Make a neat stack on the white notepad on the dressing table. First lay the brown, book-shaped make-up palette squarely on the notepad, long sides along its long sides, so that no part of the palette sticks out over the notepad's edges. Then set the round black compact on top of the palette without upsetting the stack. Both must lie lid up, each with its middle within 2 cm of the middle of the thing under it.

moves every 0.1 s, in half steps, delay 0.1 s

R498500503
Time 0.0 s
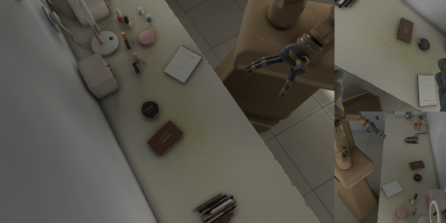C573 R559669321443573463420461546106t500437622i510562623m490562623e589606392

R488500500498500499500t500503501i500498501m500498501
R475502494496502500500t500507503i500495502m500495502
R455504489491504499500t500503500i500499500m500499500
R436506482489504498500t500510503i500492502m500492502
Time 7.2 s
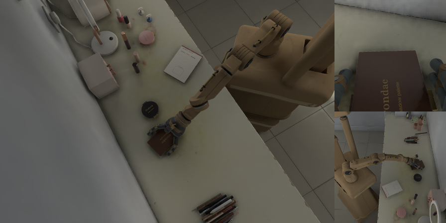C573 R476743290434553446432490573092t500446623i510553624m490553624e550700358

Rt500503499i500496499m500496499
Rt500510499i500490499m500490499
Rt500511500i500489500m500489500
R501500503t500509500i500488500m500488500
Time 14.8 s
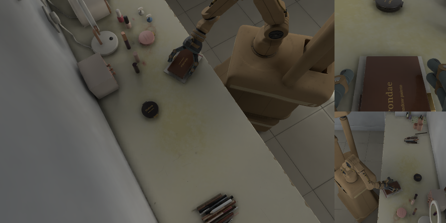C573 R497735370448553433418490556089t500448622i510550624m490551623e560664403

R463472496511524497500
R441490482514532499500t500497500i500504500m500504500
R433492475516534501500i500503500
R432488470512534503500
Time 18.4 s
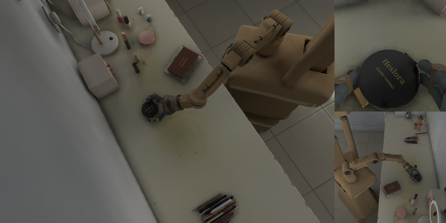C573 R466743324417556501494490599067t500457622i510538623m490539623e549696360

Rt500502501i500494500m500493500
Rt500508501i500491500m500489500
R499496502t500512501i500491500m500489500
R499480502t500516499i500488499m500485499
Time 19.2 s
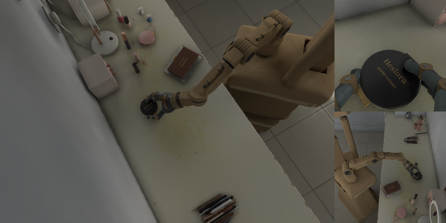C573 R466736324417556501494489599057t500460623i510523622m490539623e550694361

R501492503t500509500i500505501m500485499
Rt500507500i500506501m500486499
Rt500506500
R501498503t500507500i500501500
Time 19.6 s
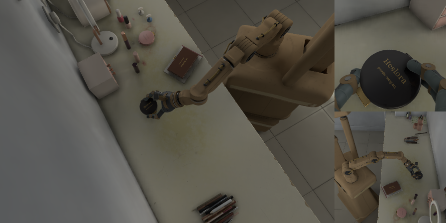C573 R466733324417556501494489599059t500460623i510527623m490539623e550693361

R502494508t500510499i500497499m500482498
R503490514500496500500t500511499i500495499m500481498
R505488522501492498500t500512499
R509484531500490496500t500511499i500499500m500483498
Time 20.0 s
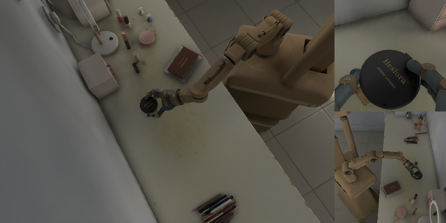C573 R466731326417556500492489599058t500460622i510525622m490539623e551690362

R513482543500486496500t500510500i500502501m500484499
R517480553500480496500t500508500i500503501m500485499
R521482565500476496500i500504501m500486499
R526486572500474493500t500507500
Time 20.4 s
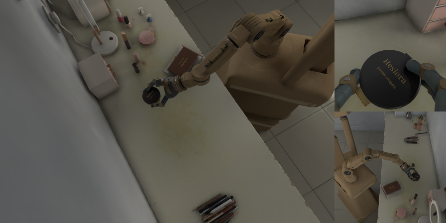C573 R469727336420558489479489597059t500459622i510526623m490539623e554677371

R531490575500472496500i500502500
R537496574500470496500i500500499
R536502560501474494500t500509500i500498500m500484499
R527502545501482498500m500483499
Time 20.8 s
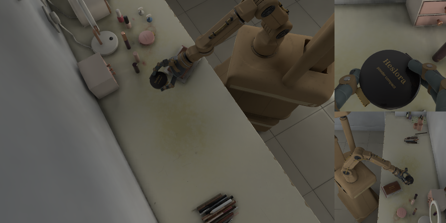C573 R476725349425561473460490591060t500459622i510528623m490539623e561665385

R521504539500486500500t500510500i500497500
R526506542499484502500i500498500
R539506552499478502500i500500499m500485499
R550508564497472501500t500509500i500501500m500486499
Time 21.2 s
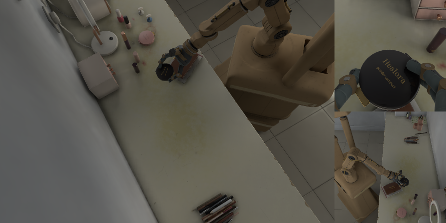C573 R483726360430561462446491583059t500459622i510526623m490539624e565662392

R560510567497470501500t500508500i500502500
R561512565499474502500
R556512558498478503500i500498500
R548510548497482505500
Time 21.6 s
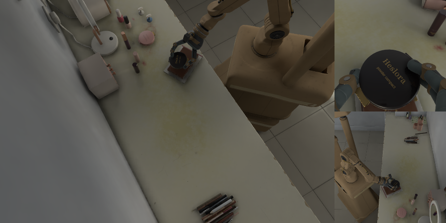C573 R497727373438558447430491571059t500459622i510527623m490539624e571659400

R536508536498488503500t500510499i500497499m500484498
R523506524499492502500
R512504512t500509500i500499500m500486499
Ri500501501
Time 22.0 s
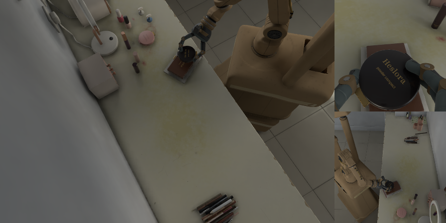C573 R504728379441555441425490565058t500459622i510525622m490538623e572659403

Rt500508500i500502501m500487499
Rt500507500i500503500
Rm500488499
Rt500506500
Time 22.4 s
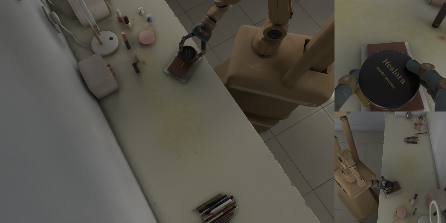C573 R504729380442555441424490565059t500459622i510526623m490538623e573658403

R494504499i500499500
R488514493t500508500i500498500m500486499
R484522488t500510500i500497500
R482526487
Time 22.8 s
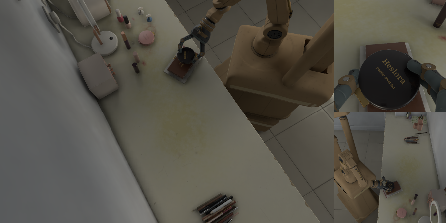C573 R503731378442555441424490565059t500458622i510526623m490538623e571659404

R486524492
R493520496t500508500i500501500m500487499
R497514501t500504500i500501500m500494500
Rt500499500m500501500
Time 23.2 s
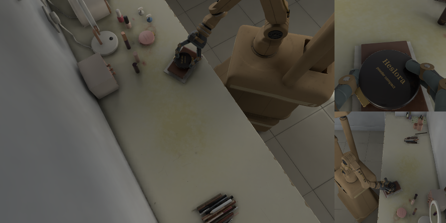C573 R500736376442555441424490565058t500459622i510525622m490538623e565662404

Ri500501500
Rt500498500i500502500m500501500
Rt500498500i500503500m500502500
Rt500496500i500504500m500503500
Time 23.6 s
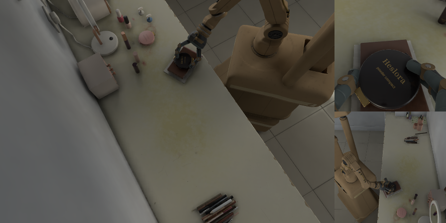C573 R500736376442555441424490565062t500457622i510526622m490540624e564662404

Rt500492500i500515501m500509500
Rt500494500i500519501m500508500
Rt500498500m500505499
Rm500500499
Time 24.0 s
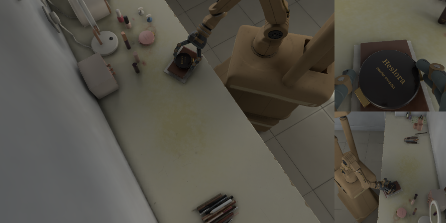C573 R500736376442555441424490565079t500450622i510541624m490548624e564662404

Ri500504499
Rt500501500
hold
Ri500501500
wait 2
R500488500t500498500i500502500m500502500
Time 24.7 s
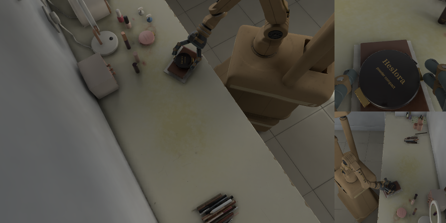C573 R500736376442555441424490565081t500452622i510547623m490547623e564662404

R502474504m500503500
R510460513502500501500t500494500i500506500m500507500
R519450523t500498500i500502500m500502500
R519440526t500494500i500506500m500506500
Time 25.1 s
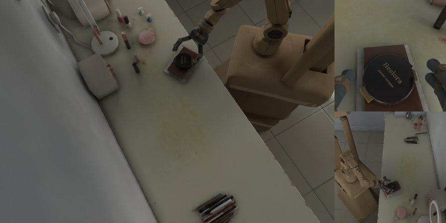C573 R501731377441556441425489565085t500450622i510549623m490550623e569660403

R517436522t500495500i500505500m500505500
R510440513t500495500i500505500
R503450507
R498462503
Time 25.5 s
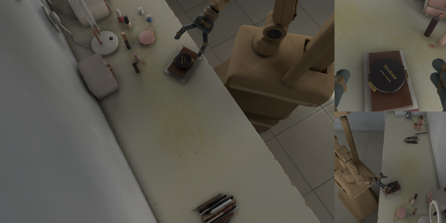C573 R505716382441556441425489565099t500443622i510556623m490556623e581657401

R497472501
R499486502
R499496502
hold
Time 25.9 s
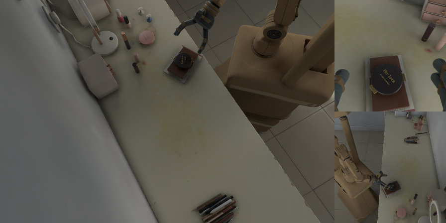C573 R505711382441556441425489565100t500443622i510557623m490557623e584656400

hold
hold
hold
hold
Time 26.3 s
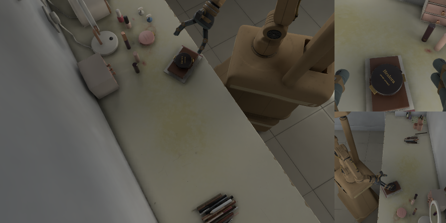C573 R505711382441556441425489565100t500442622i510557623m490557623e584656400

hold
hold
hold
hold
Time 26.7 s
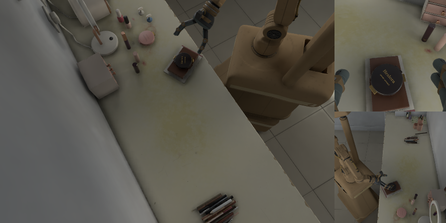C573 R505711382441556441425489565100t500442622i510557623m490557623e584656400

done
